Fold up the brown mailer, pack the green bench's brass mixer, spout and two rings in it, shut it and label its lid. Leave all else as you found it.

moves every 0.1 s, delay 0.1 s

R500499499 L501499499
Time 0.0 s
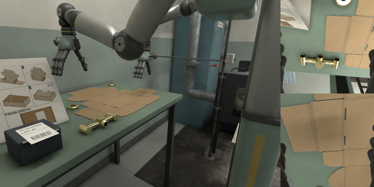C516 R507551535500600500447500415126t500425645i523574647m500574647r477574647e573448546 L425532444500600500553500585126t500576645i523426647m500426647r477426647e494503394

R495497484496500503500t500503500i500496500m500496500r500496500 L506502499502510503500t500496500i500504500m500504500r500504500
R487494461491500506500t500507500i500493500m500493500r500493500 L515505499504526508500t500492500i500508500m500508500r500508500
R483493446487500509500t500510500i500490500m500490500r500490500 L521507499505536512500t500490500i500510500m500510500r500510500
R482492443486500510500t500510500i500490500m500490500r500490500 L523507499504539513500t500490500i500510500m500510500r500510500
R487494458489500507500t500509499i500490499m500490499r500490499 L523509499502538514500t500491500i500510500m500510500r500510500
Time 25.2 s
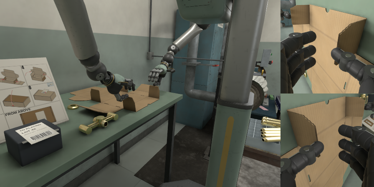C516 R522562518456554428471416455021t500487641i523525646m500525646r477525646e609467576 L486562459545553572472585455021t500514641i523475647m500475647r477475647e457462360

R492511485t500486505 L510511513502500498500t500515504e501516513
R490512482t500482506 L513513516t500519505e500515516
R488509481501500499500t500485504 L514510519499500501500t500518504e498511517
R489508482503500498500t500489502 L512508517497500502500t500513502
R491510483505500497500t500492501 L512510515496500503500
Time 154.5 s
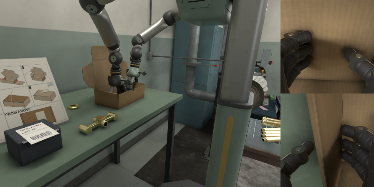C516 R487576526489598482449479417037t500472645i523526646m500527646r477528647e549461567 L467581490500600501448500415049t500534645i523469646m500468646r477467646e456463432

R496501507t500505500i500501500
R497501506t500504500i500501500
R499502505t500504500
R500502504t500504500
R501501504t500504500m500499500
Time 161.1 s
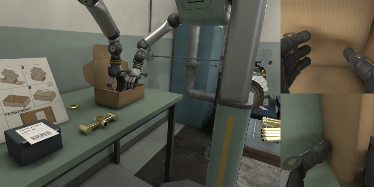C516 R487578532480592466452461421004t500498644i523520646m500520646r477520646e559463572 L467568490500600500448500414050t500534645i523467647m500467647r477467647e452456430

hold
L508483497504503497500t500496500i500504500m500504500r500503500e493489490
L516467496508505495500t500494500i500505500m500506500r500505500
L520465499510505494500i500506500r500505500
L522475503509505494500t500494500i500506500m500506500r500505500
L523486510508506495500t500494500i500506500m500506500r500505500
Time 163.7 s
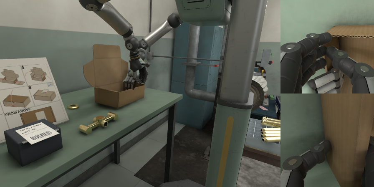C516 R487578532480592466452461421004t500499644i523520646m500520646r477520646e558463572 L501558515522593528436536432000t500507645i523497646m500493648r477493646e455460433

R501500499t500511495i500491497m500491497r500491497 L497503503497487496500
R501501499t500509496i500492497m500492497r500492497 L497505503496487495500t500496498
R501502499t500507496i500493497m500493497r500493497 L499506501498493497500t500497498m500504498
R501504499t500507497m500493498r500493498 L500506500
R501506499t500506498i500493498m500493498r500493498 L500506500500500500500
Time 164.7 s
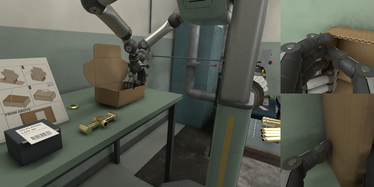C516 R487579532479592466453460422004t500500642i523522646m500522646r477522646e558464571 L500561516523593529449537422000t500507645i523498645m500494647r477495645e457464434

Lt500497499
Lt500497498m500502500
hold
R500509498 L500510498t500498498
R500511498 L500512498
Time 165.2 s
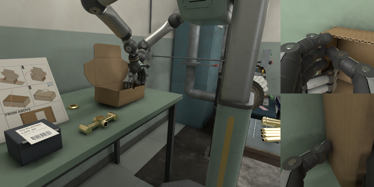C516 R487579532479592466453460421004t500500642i523522646m500522646r477522646e558464571 L501561517524593529449537422000t500508644i523497645m500494647r477495645e457464434

R500513497 L500513498m500501500
R500514497 L500514497r500498501
L500514497
hold
R500513497
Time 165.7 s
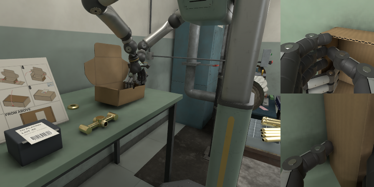C516 R487579532479592466453460421004t500501641i523523646m500523646r477523646e558465571 L501561517524593529449537422000t500508644i523497644m500494647r477496645e457464434

hold
hold
Lt500498499
R500513497 L499515497
R500515497t500504499i500494499
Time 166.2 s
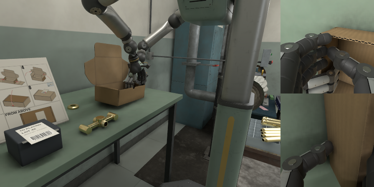C516 R487580533479592466453460421004t500501641i523523646m500523646r477523646e558465571 L501561517525593529450538422000t500508644i523497644m500494647r477496645e457464434

L499516496
hold
L499516496
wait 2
R500511497 L499512496
R500508497 L499507496
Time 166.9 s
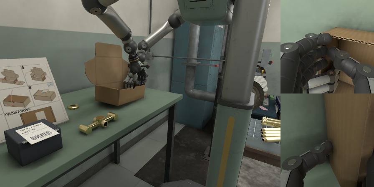C516 R487580532479592466453460421004t500501641i523523646m500523646r477523646e558465571 L501561517525593529450537422000t500508644i523497644m500494647r477495645e457464434

R500505497 L499502497
R500503497 L500497497m500501499
R500502498501501499500 L500493496
R500501499504501497500 L498489494501499500500
R500501498505500496500 L492489488503492496500t500497499
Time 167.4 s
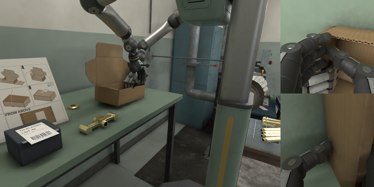C516 R487579532481593469452463421004t500501642i523522647m500523646r477523647e557464571 L500559516524593528450536422000t500508644i523498646m500493647r477494646e455463432

R499501498505500496500t500505498 L485492482504484492500e484503460
R500501498505500496500 L483494480505481489500
R500501498506500496500 L483494480505481487500m500502499
R500501498505500497500 L483494481505481486500m500503499
R500501499504500497500 L484495482504483487500
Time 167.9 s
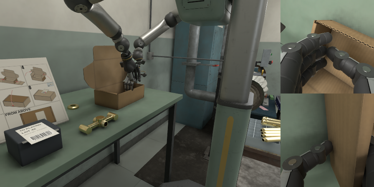C516 R487579532487597478450474417004t500500642i523522647m500523646r477523647e552463569 L491554506529584545487551415000t500507644i523498646m500493647r477494646e449466406

R501502499503500498500 L491497489503490492500
L497499496
R501502500 L500500500
hold
hold
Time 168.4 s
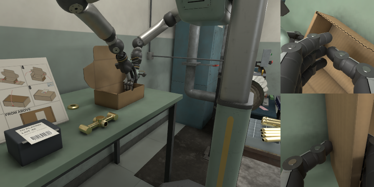C516 R487579532488597481450477417004t500500642i523522647m500522646r477523647e551462568 L489554503531581550498554416000t500507644i523498646m500493647r477494646e450468399

Lt500497499
hold
L501501500
hold
hold
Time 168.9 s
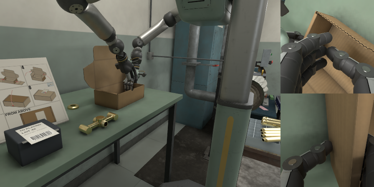C516 R487579532488597481450477417004t500500642i523522647m500522646r477522647e551462568 L489554503531581550498554416000t500507644i523498646m500493647r477494646e450468399

hold
R501500499t500503499i500497499m500497499r500497499 L485497479494501505500t500502500i500496500m500499500r500496500e494485494
R501498499t500501500i500499500m500499500r500499500 L469494458489503510500t500518502i500482502m500485502r500482502e490473486
R500498499500500500500t500499500i500501500m500501500r500501500 L463492449487504511500t500530502i500469502m500472501r500474502e490470483
R499497497 L465493448486504511500t500533501i500467501m500469500r500472501e492473485
R499497496t500499500i500501500m500501500r500501500 L465493449486504511500t500528499r500480499e494475487
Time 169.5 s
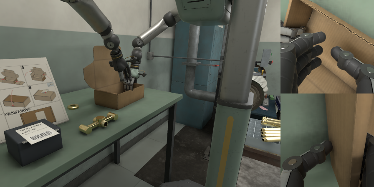C516 R486578532488597481450477417007t500499643i523524647m500524647r477524647e551462568 L475552483520592533487536408042t500530646i523472648m500470648r477471648e446456392

R499496496t500499500i500501500m500501500r500501500 L465493450486505511500i500483498m500484498r500484498e496478488
R499494496t500494500i500505500m500505500r500505500 L464493449486505511500r500490499e497478489
R499490495t500483501i500508500m500508500r500508500 L464494450486505510500m500495499
R506475493502500499500t500476502i500510500m500511500r500510500e499484505 L464497454487505509500t500501500m500499500
R513460492505500497500t500476502i500511500m500511500r500511500e499473508 L464502461489506508500
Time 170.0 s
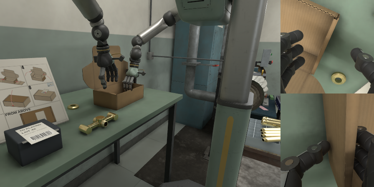C516 R486574529488597481450478417022t500490643i523529647m500530647r477530647e550458569 L458549457506599510475511404074t500547645i523456646m500455647r477456647e445446383

R512454493510499493500t500479501i500512500m500512500r500511500 L464511472492509505500
R507452494513499491500t500483501i500512500m500512500r500512500 L463520482496511503500
R509452499510500493500t500485500i500512500m500512500r500512500 L463525492499511501500
R514455505507500495500t500486500i500512500m500512500r500512500 L463526497499511500500
R512472506t500489499r500509499 L466522506500509501500
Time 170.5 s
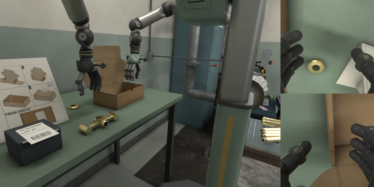C516 R493547528499600499449499414071t500460645i523548647m500549647r477548647e546442570 L435560445501600500456500410074t500547645i523455646m500455647r477455647e445448385

R506491502i500504499m500504499r500504499 L470517515501506501500e499507527
Ri500500499m500500499r500500499 L471515520500504501500
Rt500498500i500498500r500498500 L472513522500503501500
Ri500498500m500498500r500498500 L476511522
R501499500i500497500m500498500r500497500 L481508522
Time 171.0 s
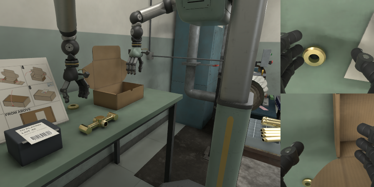C516 R494545529500600500449500414080t500454645i523551647m500552646r477551646e546441570 L418568455501600500449500414074t500547645i523455646m500455647r477455647e445453401

Ri500497500m500497500r500497500 L486504523500501501500
Ri500497500m500497500r500497500 L489502521
Ri500497500m500497500r500497500 L494501513
Ri500497500m500497500r500497500
Rm500496500r500497500
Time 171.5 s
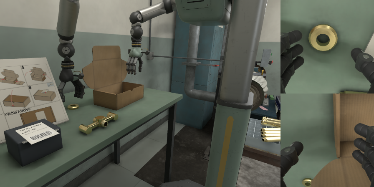C516 R494545529500600500449500414078t500453645i523547647m500548646r477547646e546441570 L412570463500600500448500414074t500547645i523455646m500455647r477455647e447456412

hold
Ri500499500
hold
L502498500
hold
